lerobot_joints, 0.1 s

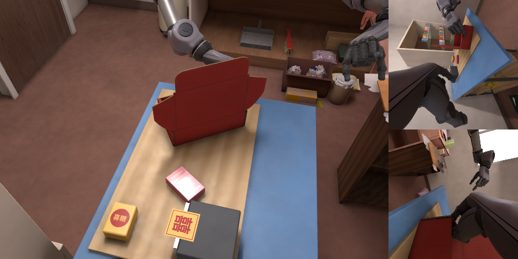R joints -51 12 110 -76 28 24, 240 -186 883, 71 -3 -71, 29 92 25, 0, tips 16 34 124, 21 53 126, 5 45 63, -12 43 56, -28 40 51. L joints -12 15 115 -114 65 65, 400 106 994, 71 -22 -67, 19 98 -11, 51, tips 15 -2 125, 25 -92 126, 5 -44 74, -11 -40 66, -27 -38 60. Torso joints 549. Base. Camera 858 -524 1515, -62 22 -75, 33 94 0
{"right_j1.pos": -50.9, "right_j2.pos": 12.4, "right_j3.pos": 110.5, "right_j4.pos": -75.9, "right_j5.pos": 27.6, "right_j6.pos": 23.7, "right_grip.pos": 0, "right_thumb_x.pos": 15.6, "right_thumb_y.pos": 34.5, "right_thumb_z.pos": 124.4, "right_index_x.pos": 20.9, "right_index_y.pos": 53.1, "right_index_z.pos": 125.6, "right_middle_x.pos": 5.0, "right_middle_y.pos": 45.1, "right_middle_z.pos": 62.9, "right_ring_x.pos": -11.8, "right_ring_y.pos": 43.2, "right_ring_z.pos": 55.8, "right_little_x.pos": -27.7, "right_little_y.pos": 39.8, "right_little_z.pos": 51.4, "left_j1.pos": -12.3, "left_j2.pos": 15.3, "left_j3.pos": 115.4, "left_j4.pos": -113.9, "left_j5.pos": 64.9, "left_j6.pos": 64.6, "left_grip.pos": 53, "left_thumb_x.pos": 15.2, "left_thumb_y.pos": -1.5, "left_thumb_z.pos": 124.5, "left_index_x.pos": 24.6, "left_index_y.pos": -91.9, "left_index_z.pos": 125.6, "left_middle_x.pos": 5.0, "left_middle_y.pos": -43.7, "left_middle_z.pos": 74.3, "left_ring_x.pos": -11.3, "left_ring_y.pos": -40.0, "left_ring_z.pos": 66.2, "left_little_x.pos": -27.0, "left_little_y.pos": -37.5, "left_little_z.pos": 59.9, "t1.pos": 548.8, "forward.pos": 0.0, "left.pos": 0.0, "turn_left.pos": 0.0}

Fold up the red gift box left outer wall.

{"right_j1.pos": -51.0, "right_j2.pos": 12.5, "right_j3.pos": 110.4, "right_j4.pos": -75.6, "right_j5.pos": 27.5, "right_j6.pos": 23.3, "right_grip.pos": 0, "right_thumb_x.pos": 20.9, "right_thumb_y.pos": 49.6, "right_thumb_z.pos": 119.5, "right_index_x.pos": 19.8, "right_index_y.pos": 40.8, "right_index_z.pos": 120.5, "right_middle_x.pos": 5.0, "right_middle_y.pos": 45.1, "right_middle_z.pos": 62.9, "right_ring_x.pos": -11.7, "right_ring_y.pos": 43.3, "right_ring_z.pos": 55.9, "right_little_x.pos": -27.4, "right_little_y.pos": 39.9, "right_little_z.pos": 51.3, "left_j1.pos": -12.6, "left_j2.pos": 15.1, "left_j3.pos": 115.5, "left_j4.pos": -113.9, "left_j5.pos": 64.9, "left_j6.pos": 64.5, "left_grip.pos": 53, "left_thumb_x.pos": 15.2, "left_thumb_y.pos": -1.8, "left_thumb_z.pos": 124.0, "left_index_x.pos": 25.2, "left_index_y.pos": -91.8, "left_index_z.pos": 125.6, "left_middle_x.pos": 5.0, "left_middle_y.pos": -43.6, "left_middle_z.pos": 73.6, "left_ring_x.pos": -11.2, "left_ring_y.pos": -40.0, "left_ring_z.pos": 65.5, "left_little_x.pos": -27.0, "left_little_y.pos": -37.5, "left_little_z.pos": 60.0, "t1.pos": 548.8, "forward.pos": 11.1, "left.pos": 9.1, "turn_left.pos": -2.0}
